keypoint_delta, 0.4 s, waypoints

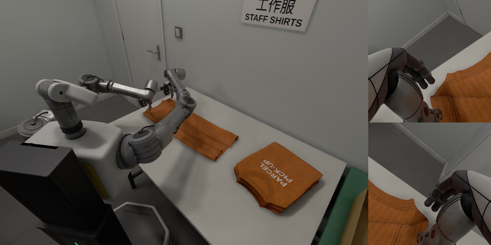R -132 715 1230, -1 100 1, -70 -2 71, 46, tips 13 19 134, 25 82 135, 6 82 135, -12 83 132. L -277 715 1073, -1 100 1, 70 2 -71, 46, tips 14 -20 134, 25 -82 136, 6 -82 135, -11 -83 131. Base. Camera 792, -1 63 78, 100 2 0

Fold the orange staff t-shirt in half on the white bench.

R507543487503501498497501504t500500500i500500500m500500500r500500500 L503544498503500496497499503t500500500i500500500m500500500r500500500
